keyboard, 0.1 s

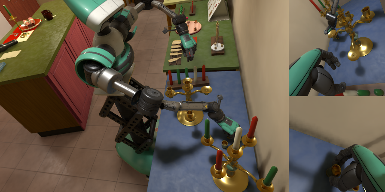R 253 984 606, 1 100 1, 85 0 -53, 26, tips 15 24 124, 24 65 125, 6 65 126, -10 40 66, -21 39 60. L 103 748 1027, 0 100 1, -31 -1 95, 42, tips 16 -18 124, 23 -75 125, 6 -75 125, -10 -40 66, -21 -39 60. Base. Camera 1022, -15 70 70, 98 22 0

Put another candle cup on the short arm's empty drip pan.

R> x1 thumb 0 3 0 middle 0 -3 -1
